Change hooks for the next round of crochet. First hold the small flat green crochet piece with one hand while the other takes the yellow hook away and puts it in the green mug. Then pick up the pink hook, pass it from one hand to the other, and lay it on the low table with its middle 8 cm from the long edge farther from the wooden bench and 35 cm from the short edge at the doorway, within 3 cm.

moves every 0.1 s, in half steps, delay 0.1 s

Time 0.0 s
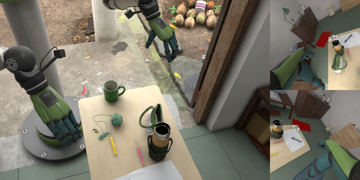C548 R456650351500600500575500434096t515488623i521606624m504606625r487607622l472604602e353608380 L531652440500600500425501566096t515512623i521394624m504394625r487393622l472396602e478642525

hold
Rt507504501i500503499m500501500
Rt537527501i501509496m500509499r500504499
Rt558557487i503525486m500522495r499513495l497504497
Rt551582467i505530479m500539482r497528485l494509493
Rt511588453i505530475m500536479r495531480l490516486
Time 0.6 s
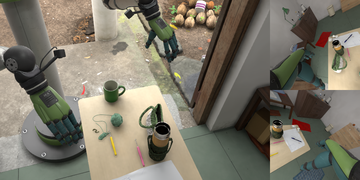C548 R456650351500600500575500434089t551511624i522615620m504616624r487611620l471605602e353608380 L531652440500600500425501566096t515512623i521394624m504394625r487393622l472396602e478642525

Rt486562463i503516485l491516485
Rt480532480i501505495r498509492l494508492
Rt488510495i501502498m501499501
Rt494498505i501492507m501475517r501487510l499499500
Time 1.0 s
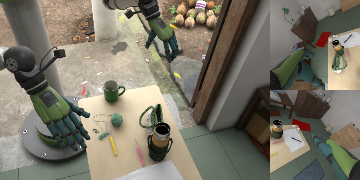C548 R456650351500600500575500434031t561600576i526640601m504652604r483642601l462618591e353608380 L531652440500600500425501566096t515512623i521394624m504394625r487393622l472396602e478642525

Rt491490513i502482514m501418517r503443521l502475513
Rt484483516i502475517m501394476r506403494l511434504
Rt478482512m501420445r507412454l516423471
Rt483488505i501490505m501468445r503453439l512447453
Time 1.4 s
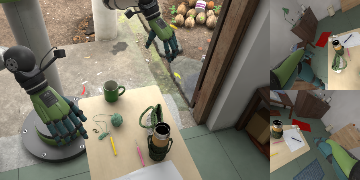C548 R456650351500600500575500434000t551591589i528624614m505572620r487584621l466588606e353608380 L531652440500600500425501566096t515512623i521394624m504394625r487393622l472396602e478642525

Rt490493502i500493503r501491460l507484461
Rm500500491l503500485
Rt499498501r500501496l501501494
Rt500499500l501500497 Lt500501499i500498499
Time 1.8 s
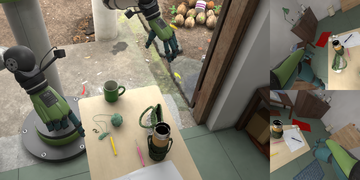C548 R456650351500600500575500434000t533579594i529611621m506540565r490537560l478536559e353608380 L531652440500600500425501566096t515512623i521394624m504394625r487393622l472396602e478642525

Rl500500498 Lt500508497i500491496m500495498r500498499
Rl500501499 Lt499515492i500484491m500490494r500492495l499495497
Rl500501499 Lt501520487i500478485m500481487r500485490l499489492
Lt502517486m500481486r500483488l498482484
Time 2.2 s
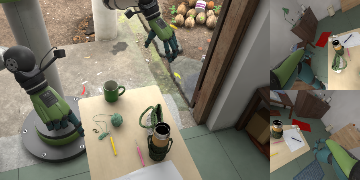C548 R456650351500600500575500434000t533578594i529610621m506540564r490538559l478536556e353608380 L531652440500600500425501566096t515519620i521389622m504389623r487391620l472395602e478642525

Lt500510491i500490490l499487487
Lt499506494i500495494m500493494r500492494
Lr500494495l499496495
Ll499497496
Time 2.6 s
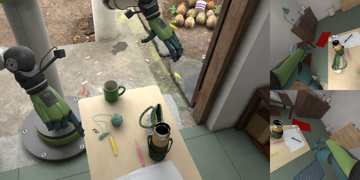C548 R456650351500600500575500434000t533578594i529610621m506540564r490538559l478537555e353608380 L531652440500600500425501566096t515536607i521371608m504371609r487374608l471380589e478642525

R500510506500498500500 L492510497502502501500l499495494
R497526516498496499500 L482526492504506501500l499497496
R495548528496492501500 L467548487506512502500l499497496
R495568540496488501500 L451568482510518501500
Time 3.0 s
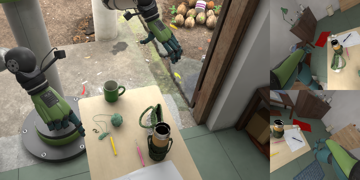C548 R456653352500600499576499435000t533578594i529610621m506540564r490538559l478537555e352610381 L529655439500600501426499567096t515536606i521370607m504369608r487369605l470376585e478643525

R494580551496486501500 L443580476512520502500
R493586552494486500500 L437584475511522504500
R493586552494486500500e483536524 L437586475511522504500
R493584552494486500500 L439584475512522502500
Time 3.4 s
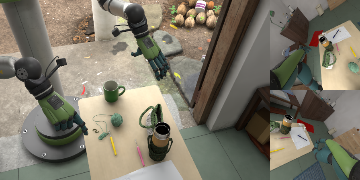C548 R454670362500600495582497443000t533578594i529610621m506540564r490538559l478537555e349618386 L517671435499600510437492577096t515536606i521370607m504369608r487369605l469375583e473645525

R491584552494486500500 L439584475512522502500
R493586552496484499500 L439584475509522503500
R493586552496484499500 L437586475509520503500
R491586552494486500500 L437586475512522502500
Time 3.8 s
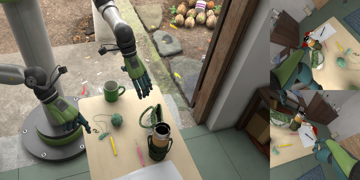C548 R453688373501600491588495453000t533578594i529610621m506540564r490538559l478537555e346626392 L504690429499598519451483586096t515536606i521370607m504369608r487369605l469375583e468647522

R491584552494486500500e501532534 L437584475512522502500
R492588554494486500500e503530535 L437586475511522504500
R493586552494486500500 L439584475511520504500
R492586554494484500500 L443584476510520501500
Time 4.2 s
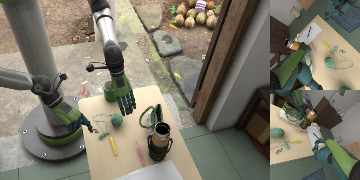C548 R451707384502599486593493463000t533578594i529610621m506540564r490538559l478537555e346633400 L490709424500596528466474590096t515536606i521370607m504369608r487369605l469375583e464650515

R492584550494486500500 L455580476506516502500
R494582549496486499500 L470578477504508501500
R502580539496488499500 L484574480502504501500
R509576524 L490572480e504496457
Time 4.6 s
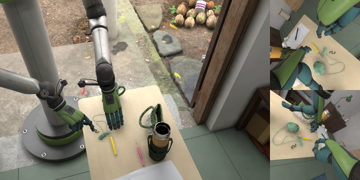C548 R449728396504598482596492475000t533578594i529610621m506540564r490538559l478537555e351642413 L480729418502594534477467592096t515536606i521370607m504369608r487369605l469375583e460651502

R515568513498498499500 L495560484e513494462
R518566508 L500544487
R518554504e571498539 L498524493
R514538503
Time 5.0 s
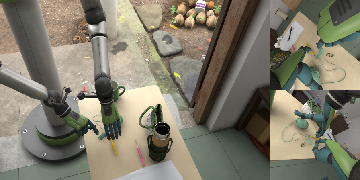C548 R452742399504598481597491477000t533578594i529610621m506540564r490538559l478537555e360644422 L479740415502594534478467592096t515536606i521370607m504369608r487369605l469375583e461650496

R507522498 L500502500
hold
hold
hold
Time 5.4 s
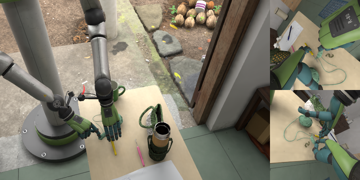C548 R454748400504598481597491477000t533578594i529610621m506540564r490538559l478537555e369643427 L479741414502594534478467592096t515536606i521370607m504369608r487369605l469375583e461650495

hold
R502504501
R503508499
R502512501
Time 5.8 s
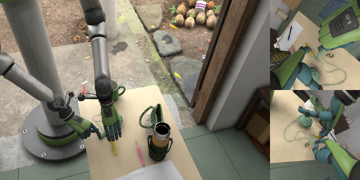C548 R454748400505598481597491477000t533578594i529610621m506540564r490538559l478537555e370643428 L479741414503594534478467592096t515536606i521370607m504369608r487369605l469375583e461650495

R499508502
R495506503
R493508502i501499501e504496493
hold
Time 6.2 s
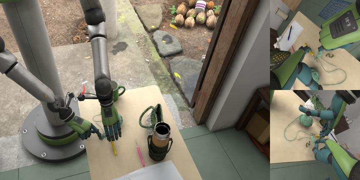C548 R454749400505598481597490476000t533578594i528612620m506540564r490538559l478537555e373643431 L479741414503594534478467592096t515536606i521370607m504369608r487369605l469375583e461650495

R496508501i501496502
Ri501496502e512494496
R495508503501500504500i501495502e510492489
R493510502i502495502
